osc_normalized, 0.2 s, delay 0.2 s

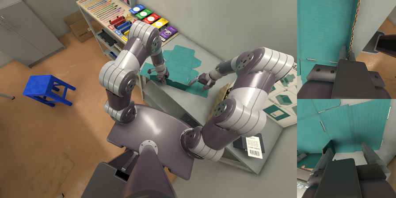R 467 -175 46, -5 20 -98, -1 -98 -20, 94. L 420 63 25, 1 -34 -94, -100 -1 -1, 7. Base. Camera -5 21 711, 33 14 -93, 39 -92 0

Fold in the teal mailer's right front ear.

[-0.072, 0.123, -0.001, 0.000, 0.000, 0.000, -1.00, 0.000, 0.000, 0.000, 0.000, 0.000, 0.000, 1.00, 0.000, 0.000, 0.000]
